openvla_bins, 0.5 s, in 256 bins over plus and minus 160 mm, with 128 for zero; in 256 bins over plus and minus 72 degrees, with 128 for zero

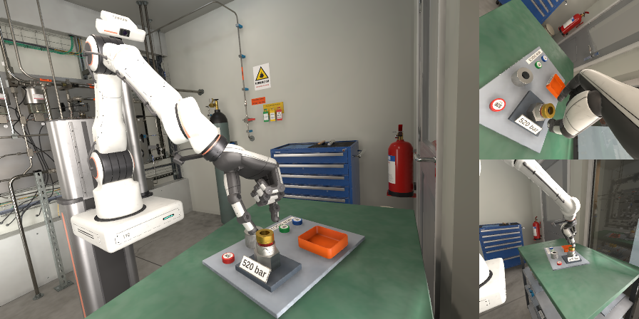R 55 143 556, 32 94 -13, 76 -17 62, 35, tips 21 28 177, 21 105 178, 9 62 105, -14 57 94, -30 55 85. Base. Camera 364, -10 -98 -14

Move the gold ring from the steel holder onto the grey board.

130 149 130 128 128 128 38 128 133 128 128 121 128 128 128 129 128 128 128 128 128 128 128 128 128
